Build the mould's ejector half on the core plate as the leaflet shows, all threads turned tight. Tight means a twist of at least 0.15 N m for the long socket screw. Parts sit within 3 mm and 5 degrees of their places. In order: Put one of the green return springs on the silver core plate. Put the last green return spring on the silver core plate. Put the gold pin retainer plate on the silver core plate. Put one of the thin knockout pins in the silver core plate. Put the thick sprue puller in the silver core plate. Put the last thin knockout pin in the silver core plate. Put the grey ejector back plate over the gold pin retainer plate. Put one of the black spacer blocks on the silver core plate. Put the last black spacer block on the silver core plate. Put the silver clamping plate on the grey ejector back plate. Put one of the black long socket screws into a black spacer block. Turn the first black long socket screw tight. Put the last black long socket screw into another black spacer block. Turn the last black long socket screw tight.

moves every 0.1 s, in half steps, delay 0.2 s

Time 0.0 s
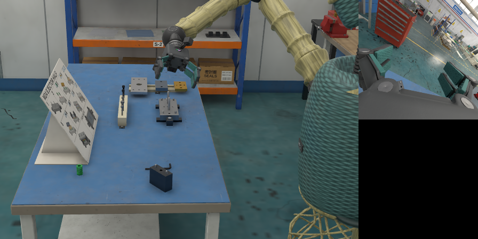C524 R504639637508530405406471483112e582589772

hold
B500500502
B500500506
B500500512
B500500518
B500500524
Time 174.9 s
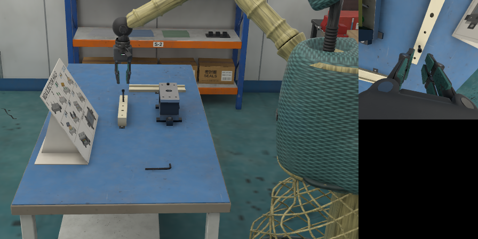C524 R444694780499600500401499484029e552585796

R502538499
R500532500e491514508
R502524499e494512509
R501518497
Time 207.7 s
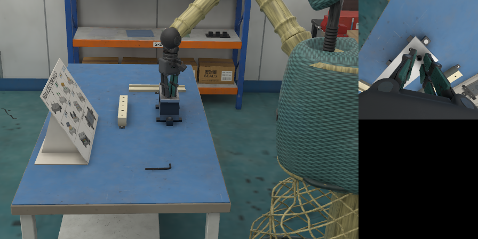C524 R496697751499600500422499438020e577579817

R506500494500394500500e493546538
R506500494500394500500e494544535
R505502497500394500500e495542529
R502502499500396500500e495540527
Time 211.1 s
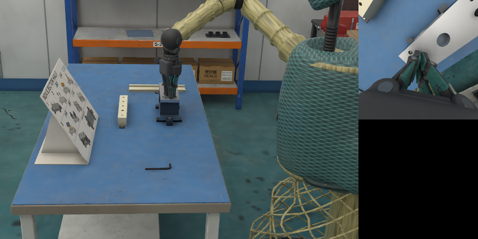C524 R496697750500600500586500551003e572611839

R502500499500602500500
R502500499500604500500e504472483
R500500500500606500500
R500500500500606500500e504468481
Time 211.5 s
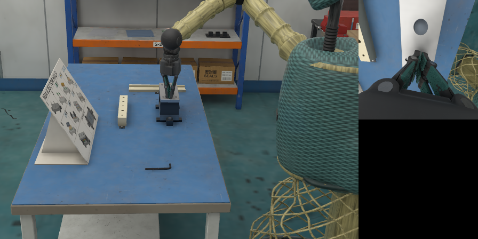C524 R496697750499600500597500476003e573605836

R500500500500606500500
R500500500500604500500e504464476
R502500499500606500500
R500500500500606500500e505460471
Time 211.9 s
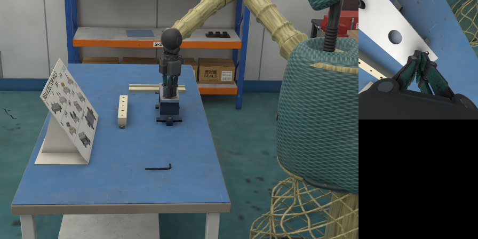C524 R497697750499600499549500413003e574597832

R500500500500606500500
R500500500500606500500e504456465
R500500500500604500500
R500500500500570500500e503470472
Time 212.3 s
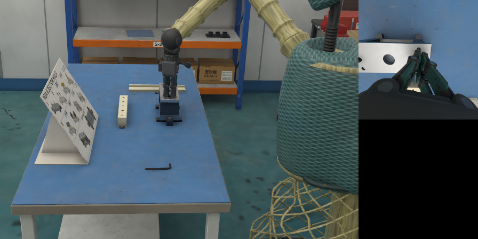C524 R497697750499600499471499404003e575588825

hold
R500500500500506500500
hold
R500500500502504499500
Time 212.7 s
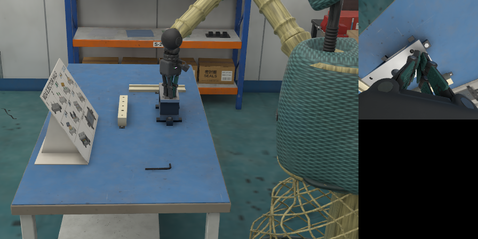C524 R497697750499600500428499430004e576582820

R501500502502518499500
R501500502500534500500
R501500502500528500500
hold
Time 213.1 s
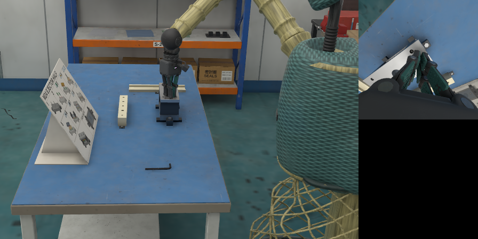C524 R497697750500600500424499435004e576581819

hold
R501500502500504500520
hold
hold
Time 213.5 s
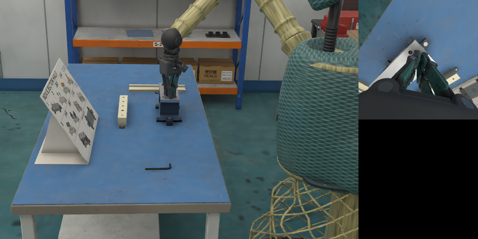C524 R497697750499600499418499443005e576580818

hold
R498500497
Re496504500
hold
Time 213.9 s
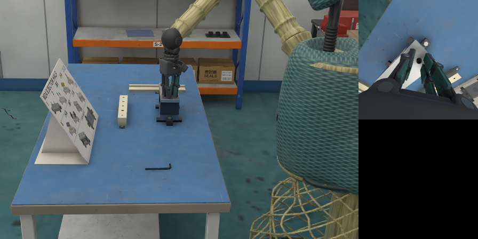C524 R497697750499600499417499445025e576580818

hold
R502472499500500500507
R503442498500500500535e527484505
R514418496e540478508
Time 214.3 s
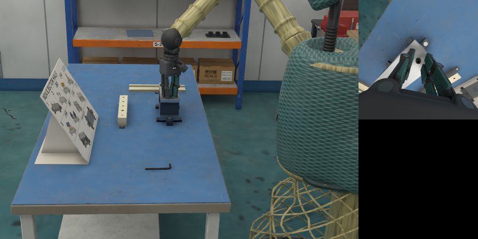C524 R497697750500600499417499445026e576580818

R523406495500500500540e552472507
R529402494502500499534e555472505
R531408492502500499539e553474505
R525428494
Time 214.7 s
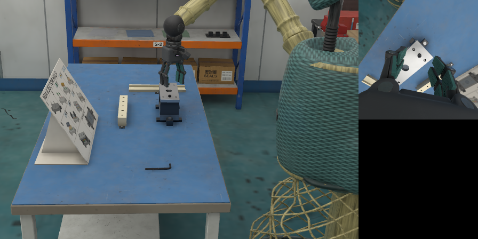C524 R499681749499600499417499445073e585575819

R518450495
R511474498
R503492501
hold
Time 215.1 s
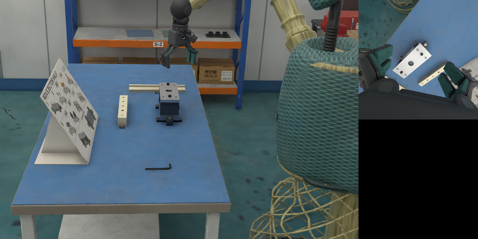C524 R505665748499600500417499445112e594570820

hold
hold
hold
R499500498
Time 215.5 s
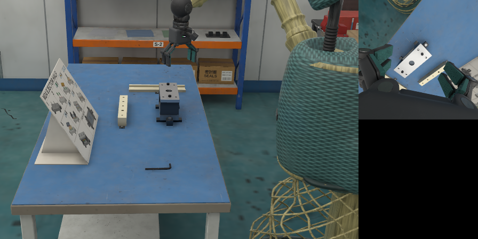C524 R505664748499600500417500445112e595570820

hold
hold
hold
hold
hold
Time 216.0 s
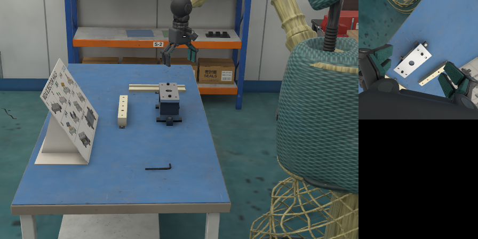C524 R505664748500600500417500445112e595570820

hold
hold
hold
hold
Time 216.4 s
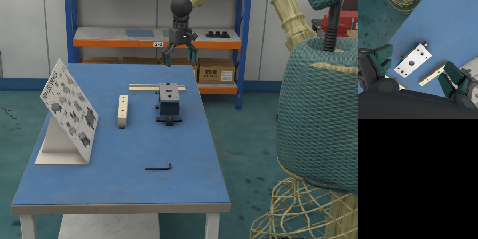C524 R505664748499600500417500445112e595570820

hold
hold
hold
hold
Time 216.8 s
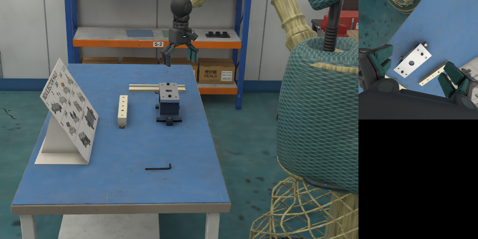C524 R505664748499600500417500445112e595570820

done
